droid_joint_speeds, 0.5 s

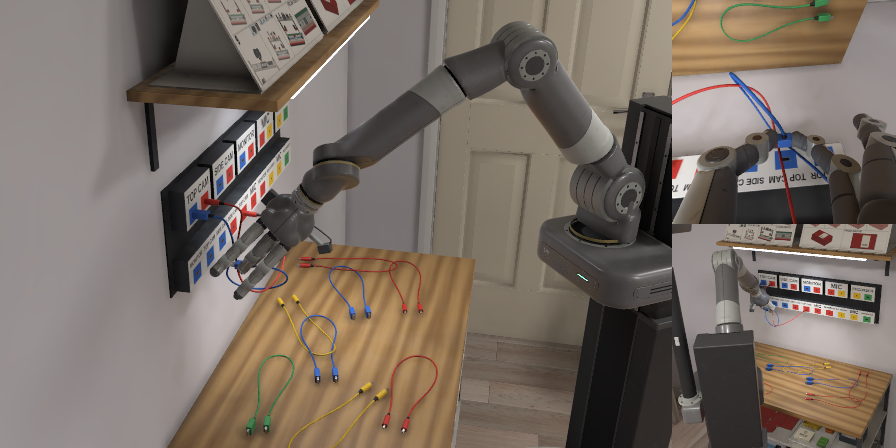R joints -4 34 -14 93 -29 22 -41, 791 -156 1095, 54 -32 -78, 62 78 11, 13, tips 0 -19 175, 30 98 175, 0 18 177, -30 122 160. Torso joints 826. Base. Camera 1164 1232 1852, -34 -84 -42, -93 37 1

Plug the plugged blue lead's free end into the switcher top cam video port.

[0.18, 0.08, 0.15, -0.25, 0.05, 0.14, -0.22, 1.00, 0.000, 0.000, 0.000, 0.000, 0.000, 0.000, 0.000, 0.000, 0.000, 0.000, 0.000, 0.000, 0.000, 0.000, 0.000, 0.000]
